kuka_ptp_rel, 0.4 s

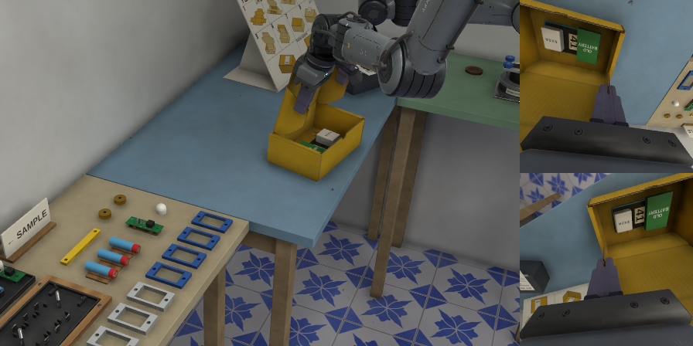R joints -5 10 -5 92 -20 -70 32, 454 -254 178, 28 -2 -96, 9 100 1, 2. L joints 15 -6 -47 69 16 -71 32, 463 -54 178, 28 -1 -96, 0 100 -1, 2. Torso joints 774. Base. Camera -173 1222 913, 42 -73 -54, -85 -52 4

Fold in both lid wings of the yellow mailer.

R: PTP_REL {A1 -8.36, A2 9.82, A3 -13.69, A4 2.56, A5 21.85, A6 21.86, A7 -1.06}
R: GRIP(0.0)
L: PTP_REL {A1 -1.32, A2 6.32, A3 -17.42, A4 1.01, A5 15.27, A6 14.31, A7 5.20}
L: GRIP(0.0)
